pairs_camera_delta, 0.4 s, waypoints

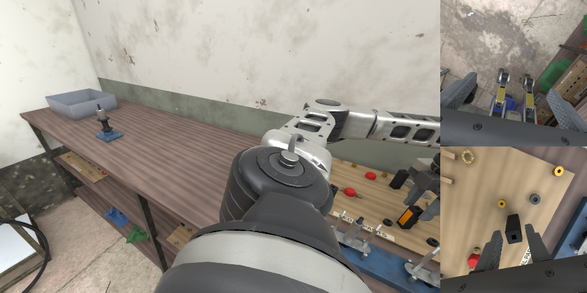R 508 159 454, 0 85 53, -5 52 -85, 36. L -426 127 -20, 0 85 52, 27 -50 82, 110. Base. Head -74 32. Camera 455, 0 -85 -52

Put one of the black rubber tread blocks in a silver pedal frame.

R: position x=+0 y=+9 z=+5 rotation rx=+0.0 ry=+0.1 rz=-0.1 | L: position x=+0 y=+0 z=+0 | base forward=+0 left=+0 turn_left=+0.0 | head pan=+0.1 tilt=+0.0
